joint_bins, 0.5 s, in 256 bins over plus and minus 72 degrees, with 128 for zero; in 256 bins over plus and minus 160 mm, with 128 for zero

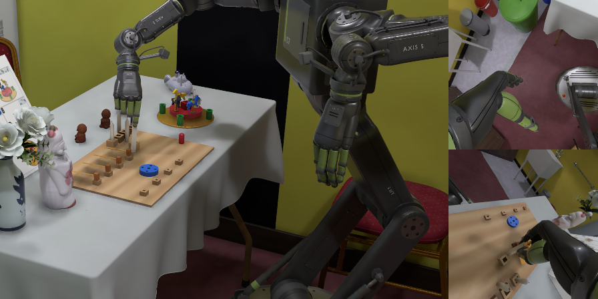R joints 75 57 -99 86 -59 50 106, 460 -243 847, 1 -1 -100, 9 100 -1, 0, tips 15 39 124, 18 58 125, 6 44 63, -10 42 57, -22 42 51. L joints 65 132 -69 136 101 -78 41, 141 430 1029, -47 -32 -82, -68 -47 57, 96, tips 15 12 123, 21 -106 124, 4 -106 125, -13 -107 122, -28 -104 102. Torso joints 451. Base. Camera 721 1685 1635, -24 -88 -41, -97 24 6

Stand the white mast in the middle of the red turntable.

132 130 129 131 127 131 131 0 129 128 128 128 128 128 128 128 128 127 129 127 128 128 128 128 128 128 128 128 128 128 255 128 128 128 128 128 128 128 128 128 128 128 128 128 128 128 128 128 128 128
